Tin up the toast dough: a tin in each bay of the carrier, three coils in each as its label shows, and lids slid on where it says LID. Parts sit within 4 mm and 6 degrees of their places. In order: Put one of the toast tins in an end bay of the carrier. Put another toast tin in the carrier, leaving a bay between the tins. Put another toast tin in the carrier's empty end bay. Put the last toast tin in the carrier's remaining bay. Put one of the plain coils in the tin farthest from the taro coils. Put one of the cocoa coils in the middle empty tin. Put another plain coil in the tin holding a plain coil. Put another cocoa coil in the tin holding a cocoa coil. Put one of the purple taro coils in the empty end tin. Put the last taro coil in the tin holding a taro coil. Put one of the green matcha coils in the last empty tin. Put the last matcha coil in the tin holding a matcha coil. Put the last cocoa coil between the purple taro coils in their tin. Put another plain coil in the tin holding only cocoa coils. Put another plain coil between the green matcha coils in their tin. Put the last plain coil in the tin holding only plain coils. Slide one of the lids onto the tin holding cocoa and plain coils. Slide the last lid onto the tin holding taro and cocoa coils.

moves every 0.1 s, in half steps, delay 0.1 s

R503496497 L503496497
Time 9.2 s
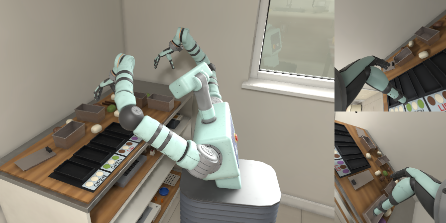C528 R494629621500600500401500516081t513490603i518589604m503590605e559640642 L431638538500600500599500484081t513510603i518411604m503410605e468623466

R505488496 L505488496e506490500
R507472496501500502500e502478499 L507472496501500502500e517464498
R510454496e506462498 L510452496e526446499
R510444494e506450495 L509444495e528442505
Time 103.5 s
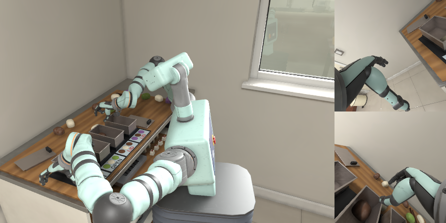C528 R414670557459590512417458537025t513513604i513565606m505536562e486620606 L408667431500600500599500486081t513520598i517402599m503401600e469627363

R484480509
hold
hold
hold
hold
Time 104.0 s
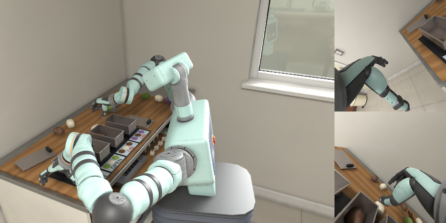C528 R411667558459590512417458537025t513513604i513565606m505536562e487618606 L408667431500600500599500486081t513520598i517402599m503401600e469627363

hold
R498500515500508500500
R488506556494524500500
R481514615489548496500e517528520
R488524675488572495500e526540527
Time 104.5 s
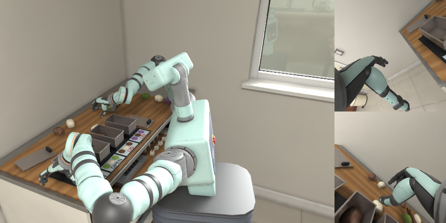C528 R409668564460591513420459544025t513513604i513565606m505536562e488619607 L408667431500600500599500486081t513520598i517402599m503401600e469627363

R512536731488592495500e540544531
R555542770489608494500e550544530
R610542786495618491500e558538527
R663528779501620489500e564528521
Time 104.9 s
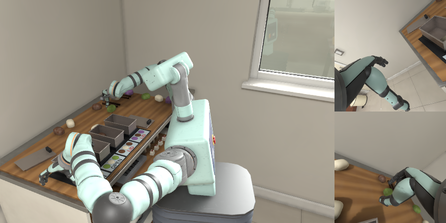C528 R413676612478594524464469588025t513513604i513565606m505536562e497628613 L408667431500600500599500486081t513520598i517402599m503401600e469627363

R701506747508614488500e561518516
R716484702514606488500e555504508
R701466649516590491500e545498503
R666458600515568493500
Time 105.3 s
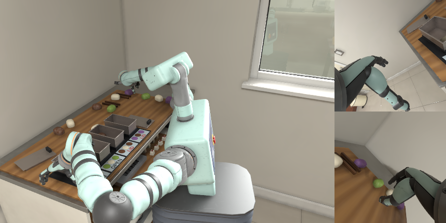C528 R454679666512594532541466585025t513513604i513565606m505536562e512631617 L408667432500600500599500486081t513520598i517402599m503401600e469627363

R616462558513546494500
R562476526509524495500
R522488507
R504494499502502499500
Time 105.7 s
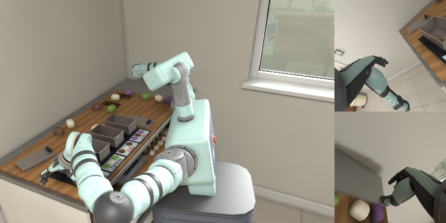C528 R481672681527591532567458562025t513513604i513565606m505536562e518630617 L408667432500600500599500486081t513520598i517402599m503401600e469627363

hold
hold
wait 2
R502496496
hold
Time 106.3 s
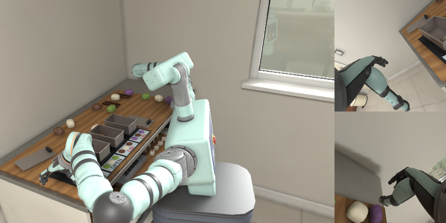C528 R481672682528590532567457561025t513513604i513565606m505536562e518630617 L408667432500600500599500486081t513520598i517402599m503401600e469627363

R500496497
hold
hold
R502488496t500499500i500501500
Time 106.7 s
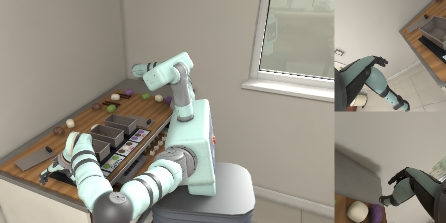C528 R481672681528590532567457561025t513513604i513565606m505536562e518630617 L408667432500600500599500486081t513520598i517402599m503401600e469627363

R500480494t500493500i500507500
R500482494t500491500i500509500
R502492499
R504508502
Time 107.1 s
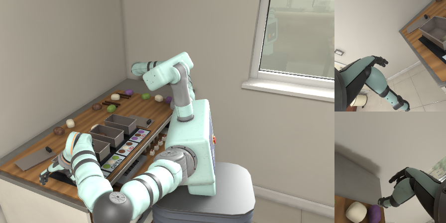C528 R481670681528590532567458561035t512507604i513572606m505536562e518629617 L408667431500600500599500486081t513520598i517402599m503401600e469627363

R505524503
R504542502
R506556500498498501500
R504564499
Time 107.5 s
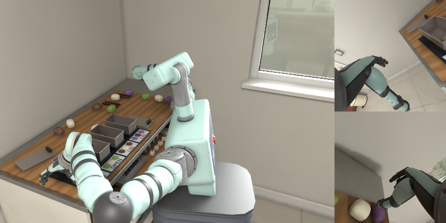C528 R481677682528590532567458561038t512504604i513574606m505536562e517631617 L408667432500600500599500486081t513520598i517402599m503401600e469627363

R503568500
R504566502501500502500
R505560503
R508550503
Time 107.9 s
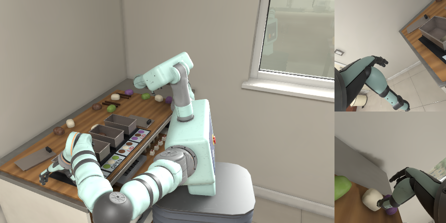C528 R482693682527591532567458561038t512504604i513574606m505536562e515635618 L408667432500600500599500486081t513520598i517402599m503401600e469627363

R508542503
R507532505
R505522503
R504510499
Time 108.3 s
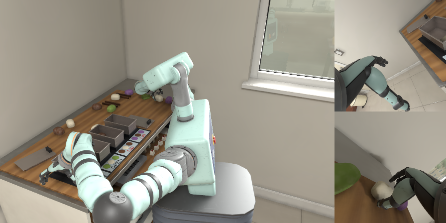C528 R483703684527591532567458561038t512504604i513574606m505536562e513640618 L408667432500600500599500486081t513520598i517402599m503401600e469627363

hold
R502496499
hold
Rt500504500i500499500
Rt500506500i500497500
hold
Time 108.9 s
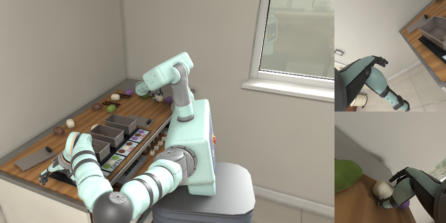C528 R483704684527591532567458561037t513506604i513574606m505536562e512640619 L408667432500600500599500486081t513520598i517402599m503401600e469627363

Rt500505500i500497500
Rt500504500i500497500
Rt500504500i500497500
Ri500497500
Rt500504500i500496500
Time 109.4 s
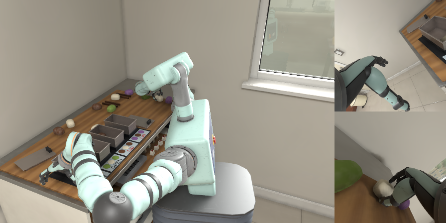C528 R483704684527591532567458561028t513512604i513569606m505536562e512640619 L408667432500600500599500486081t513520598i517402599m503401600e469627363

Rt500504500i500495500
Rt500504500i500495500
Rt500502500i500497500
Rt500505499i500495499m500500498
Rm500500497
Rt500507499i500494499
Ri501494499m500500497
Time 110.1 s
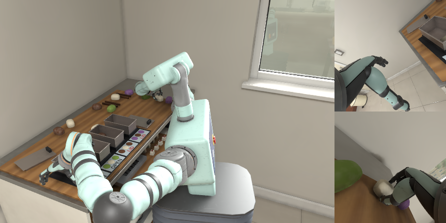C528 R483704684527591532567458561024t513515604i512565605m505537560e512640619 L408667432500600500599500486081t513520598i517402599m503401600e469627363

hold
Rm500500497
hold
R502488499
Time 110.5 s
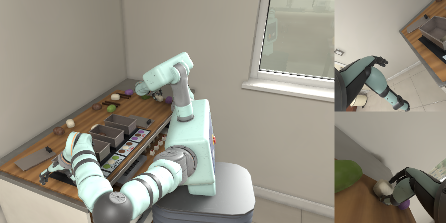C528 R483704684527591532567458561023t512515604i513564605m505537557e512640619 L408667432500600500599500486081t513520598i517402599m503401600e469627363

R502480499
R502470496500498500500
R502458496
R502446496500496500500
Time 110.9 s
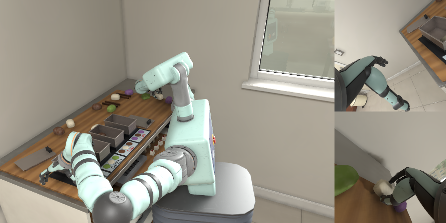C528 R483699684527591533566458562022t512516604i513564605m505537556e513639618 L408667432500600500599500486081t513520598i517402599m503401600e469627363

R501438492498492501500
R491440471497484503500
R479446449497478503500
R467454428494474505500
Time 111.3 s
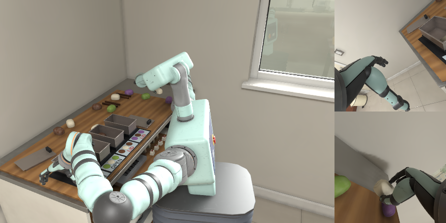C528 R481687680523591534561460568022t512516604i513564605m505537556e519631617 L408667432500600500599500486081t513520598i517402599m503401600e469627363

R459464414491472508500
R458474406488472508500
R457480405487472506500
R456484406484472506500
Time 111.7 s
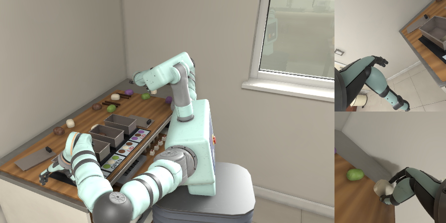C528 R472681661511594531546467582022t512516604i513564605m505537556e526624614 L408667431500600500599500486081t513520598i517402599m503401600e469627363

R456486406481472509500
R454488405480472507500
R454490405481472506500
R454490405481472506500
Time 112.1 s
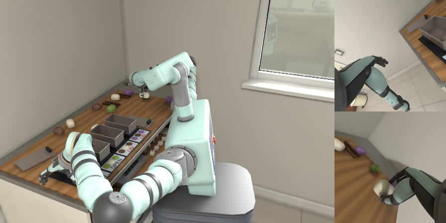C528 R461678640501598520528481594022t512516604i513564605m505537556e527622613 L408667431500600500599500486081t513520598i517402599m503401600e469627363

R454492405481472503500
R453494406483472502500
R453494406483472502500
R453496403486472502500
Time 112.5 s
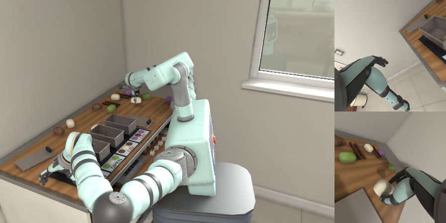C528 R451677619496600507508493599022t512516604i513564605m505537556e523624615 L408667431500600500599500486081t513520598i517402599m503401600e469627363

R453496403490472501500
R453496403492472499500e426530503
R453496403494472500500t502505499i500495500e417528496
R453498403500472500500e413506485
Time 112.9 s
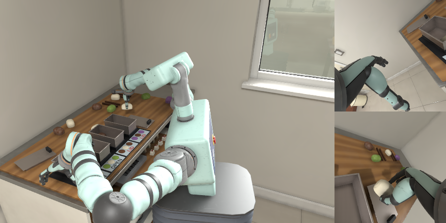C528 R440677598495600500487500599021t512516604i513564605m505537556e510630616 L408667431500600500599500486081t513520598i517402599m503401600e469627363

R454498402501472502500e413474470
R454496402505474503500e415452460
R456496403508474503500e413450449
R456494403510472505500t499505499e418446439
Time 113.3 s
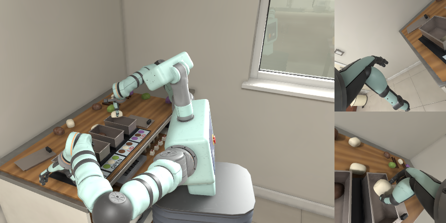C528 R429677577494600502466496594021t514516604i513564605m505537556e491626611 L408667431500600500599500486081t513520598i517402599m503401600e469627363

R456496403512472508500e420444426
R456496403514472509500e424446415
R459496404514472509500e431452409
R459496404514472509500e437466409
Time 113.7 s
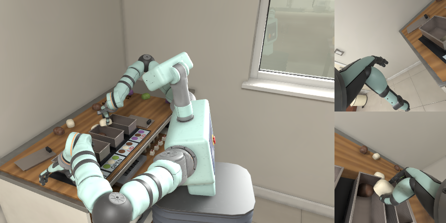C528 R419677555488599511448484584021t513517604i513564605m505537556e473614594 L408667431500600500599500486081t513520598i517402599m503401600e469627363

R457498405513472512500e441484411
R457500405512472514500
R457500405510472512500
R457500405510472512500
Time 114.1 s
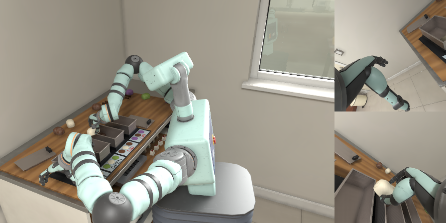C528 R408678534477596518434471569021t513517604i513564605m505537556e460608574 L408667431500600500599500486081t513520598i517402599m503401600e469626363

R457502405508472512500
R458502406505472512500
R458502409504472510500
R460504418501472507500
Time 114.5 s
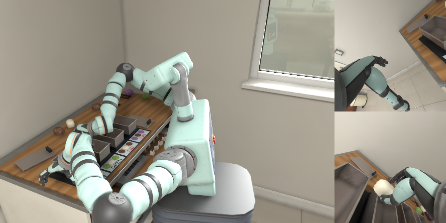C528 R398678513465592519424461551021t513517604i513564605m505537556e451613558 L408667431500600500599500486081t513520598i517402599m503401600e469626363

R465506430500476506500
R475508450500482503500
R485506468498488501500
R494502487
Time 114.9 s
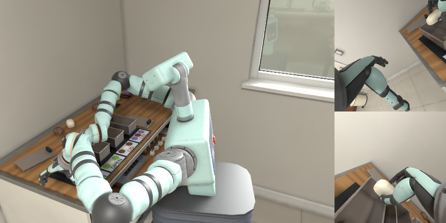C528 R390680498460591514418458538021t513516604i513564605m505537556e447620549 L408667431500600500599500486081t513520598i517402599m503401600e469626363

R500498497498498501500
R503496503498498501500
hold
hold
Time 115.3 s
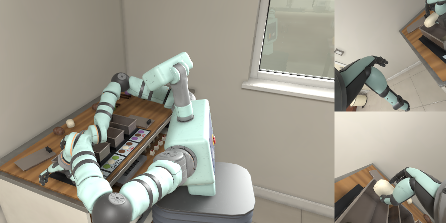C528 R390681497459591513417458537021t513516604i513564605m505537556e447621549 L408667431500600500599500486081t513520598i517402599m503401600e469626363

hold
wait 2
R504498505
hold
hold
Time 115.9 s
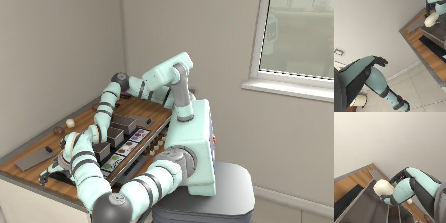C528 R390681497459591512417458537021t513516604i513564605m505537556e447621549 L408667431500600500599500486081t513520598i517402599m503401600e469626363

R504496502
hold
R503504503
R498518504
R497534505500502500500
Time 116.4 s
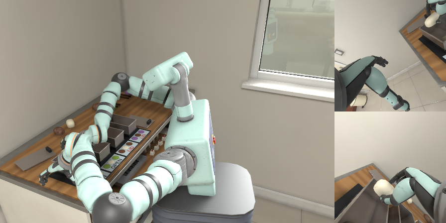C528 R390682497459591512417458537021t513516604i513564605m505537556e446622549 L408667431500600500599500486081t513520598i517402599m503401600e469626363

R494550505
R492554507
R494548505
R494538508
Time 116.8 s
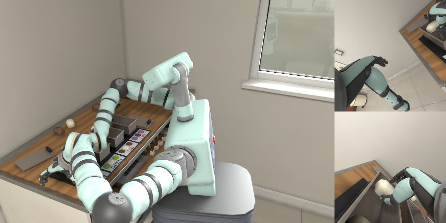C528 R388692498460591513417458537021t513516604i513564605m505537556e444629548 L408667431500600500599500486081t513520598i517402599m503401600e469627363

R495526507
R494518505
R494514505
R494506505
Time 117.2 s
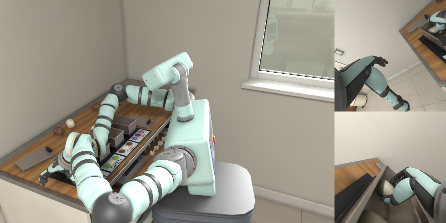C528 R386700499460591513417458537021t513516604i513564605m505537556e443635548 L408667431500600500599500486081t513520598i517402599m503401600e469626363

R498500504
hold
hold
Rt499502500i500497500 L500496494500492500500
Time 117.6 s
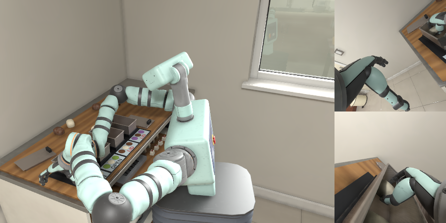C528 R385701500460591513417458537021t513516604i513564605m505537556e443636548 L408667431500600500599500486081t513520598i517402599m503401600e469626363

R501494502t500499500i500500501 L498496489500482497500
R501486502i500501500 L493496482499474496500
R504478502t500499500i500502500 L490496477499470496500
R508472501 L492496475500466494500
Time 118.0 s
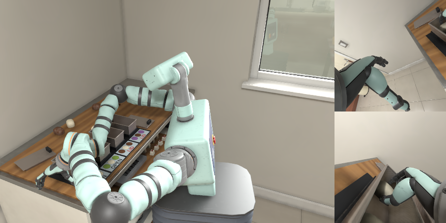C528 R385700500460591513417458537023t513515604i513564606m505537556e443635548 L406667428502600500600498501081t513520598i517402599m503401600e468626363

R511464498t500498500m500500503 L490496474500464494500
R519452494m500500505 L489496472500464494500
R523444493m500500505 L489496472502464493500
R519432494499498498500 L489498472502464493500
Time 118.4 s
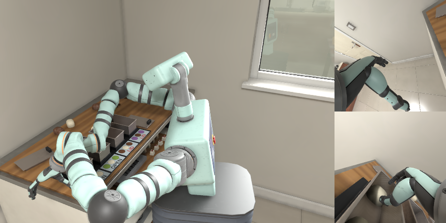C528 R388691499460591513417458537025t512514604i512566606m505536559e444630549 L404667421507600503596492528081t513520598i517402599m503401600e466626364

R514426501498496494500m500500502e516450515 L491498471500464494500
R518432521498496491500i500500499e520452538 L492498473500464494500
R525442544496494490500 L490498474503464495500
R535454568497492487500 L489496472503464495500
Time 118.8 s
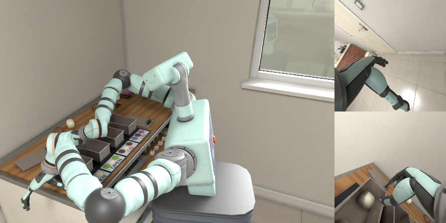C528 R392677501463593510414462535025t513514604i513566605m505536562e448620554 L401668414511599507583487554081t513520598i517402599m503401600e464625366

R544464584497490484500 L489498472503464495500
R548474588497490484500 L490500474503462497500
R549480590497492484500 L492500473503462497500
R549484590497492484500 L491498471505464496500
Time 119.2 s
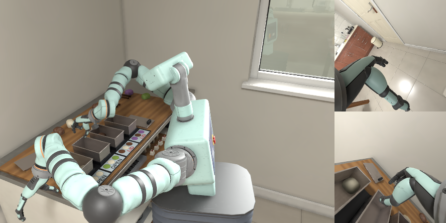C528 R401670519473596505408473529025t513514604i513566605m505536562e457615575 L398668408511598514564482575081t513520598i517402599m503401600e463625367

R547488591497490484500 L491500471505464496500
R549490593498490483500 L491502471505464496500
R549492593500492484500 L491502471506464498500
R550494591500492484500 L492502473504464499500
